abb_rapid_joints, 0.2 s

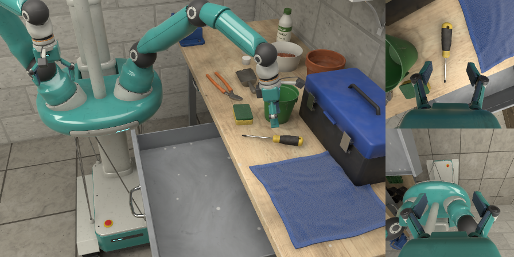R joints -36 -1 113 -16 80 41, 309 -114 395, 0 0 -100, 0 -100 0, 96. L joints 32 31 67 -24 59 38, 513 581 262, 17 20 -96, 89 -45 6, 76. Torso joints 531. Camera 1413 86 1031, -75 17 -63, 23 97 -1
T_ROB_R: MoveAbsJ [-36.4,-0.5,113.2,-16.3,80.0,41.0], vmax, fine, tool0;
T_ROB_R: g_MoveTo 96.0;
T_ROB_L: MoveAbsJ [32.1,30.5,66.7,-24.5,58.6,38.1], vmax, fine, tool0;
T_ROB_L: g_MoveTo 75.8;
Set_torso [530.8];

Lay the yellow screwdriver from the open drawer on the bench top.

T_ROB_L: MoveAbsJ [30.4,28.7,67.2,-24.8,60.7,39.3], vmax, fine, tool0;
T_ROB_L: g_MoveTo 96.0;
